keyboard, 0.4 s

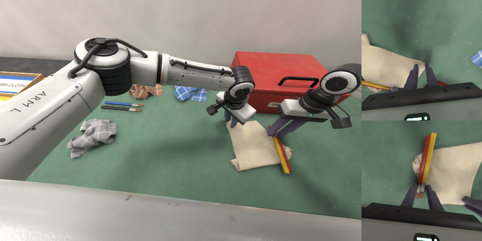R 387 448 259, 0 100 1, -99 0 12, 34. L 217 452 314, 26 95 17, -55 0 84, 22. Base. Head 6 54. Camera 1268, 0 81 58, 100 0 0

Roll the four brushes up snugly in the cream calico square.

L> x9
